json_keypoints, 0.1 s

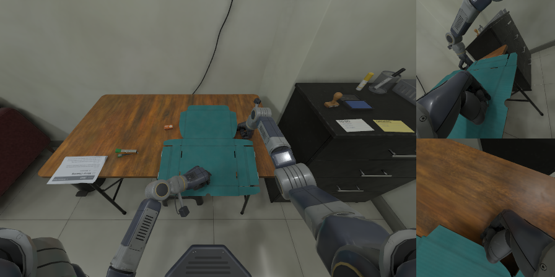R 727 -164 24, 38 69 -61, 16 -70 -69, 0, tips 21 44 80, 18 47 124, 7 43 75, -10 40 66, -22 39 60. L 412 4 6, 23 -34 -91, -52 75 -41, 0, tips 21 -44 80, 17 -48 125, 6 -44 75, -10 -40 66, -23 -39 60. Base. Head 0 48. Camera 111 0 638, 67 0 -74, 0 -100 0
{"right": {"points": [681.1, -247.3, 97.3, 725.3, -157.4, 30.5, 728.5, -171.5, 16.6], "thumb": [21.0, 43.9, 80.3], "index": [17.6, 47.4, 124.4], "middle": [6.6, 43.4, 74.6], "ring": [-9.7, 40.2, 66.4], "little": [-22.2, 39.1, 59.6]}, "left": {"points": [384.3, 44.7, 115.6, 407.0, 11.6, 2.1, 417.4, -3.4, 10.3], "thumb": [20.9, -44.1, 80.4], "index": [17.2, -48.0, 124.6], "middle": [6.3, -43.7, 74.8], "ring": [-9.9, -40.5, 66.0], "little": [-22.5, -38.6, 60.1]}, "base": [0.0, 0.0, 0.000], "head": [0.001, 0.838]}

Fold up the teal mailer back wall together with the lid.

{"right": {"points": [680.4, -239.6, 98.8, 724.7, -148.5, 33.6, 728.1, -162.4, 19.6], "thumb": [20.9, 44.0, 80.4], "index": [17.5, 47.4, 124.4], "middle": [6.6, 43.4, 74.5], "ring": [-9.8, 40.3, 66.5], "little": [-22.2, 38.6, 60.2]}, "left": {"points": [385.1, 44.2, 113.9, 407.6, 11.2, 0.3, 418.0, -3.8, 8.5], "thumb": [21.1, -44.0, 80.2], "index": [16.5, -51.9, 125.9], "middle": [5.6, -43.6, 75.3], "ring": [-10.2, -40.0, 66.6]}, "head": [-0.002, 0.839]}
